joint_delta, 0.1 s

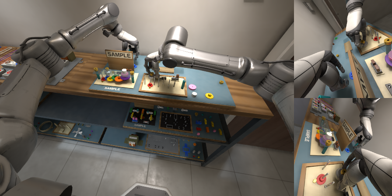R joints 79 34 -67 103 64 -65 39, 655 71 908, -1 -2 -100, 66 75 -2, 9, tips 17 33 122, 18 69 123, 7 47 72, -11 44 65. L joints 76 47 -51 67 105 -76 -42, 771 206 933, 0 0 -100, -26 97 0, 12, tips 15 -31 134, 16 -71 135, 7 -47 80, -11 -43 71. Torso joints 599. Base. Camera 135 14 1296, 67 11 -74, 16 -99 0

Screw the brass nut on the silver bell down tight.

R511495534413731542102502t500499500i500502500m500500500r500500500 L500500500499500500499501t500500500i500500500m500500500r500500500
